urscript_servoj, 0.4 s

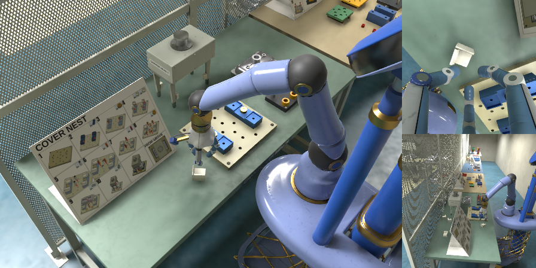R joints -59 18 -32 118 13 48 77, 386 200 90, -1 0 -100, 55 -83 0, 35, tips 0 -25 146, 22 13 147, -22 13 147. Torso joints 522. Base. Camera -164 778 1146, 45 -47 -76, -72 -69 0
servoj([-1.0342, 0.3083, -0.5585, 2.0604, 0.2197, 0.8376, 1.3355])
rq_move(193)
set_thumb([0.000, -0.025, 0.146])
set_index([0.022, 0.013, 0.147])
set_middle([-0.022, 0.013, 0.147])
set_torso([0.522])
set_base([0.000, 0.000, 0.0000])

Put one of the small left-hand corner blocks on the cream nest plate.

servoj([-1.0418, 0.3156, -0.5200, 2.0496, 0.2193, 0.8380, 1.2701])
set_thumb([0.000, -0.025, 0.147])
set_base([0.000, 0.000, -0.0001])
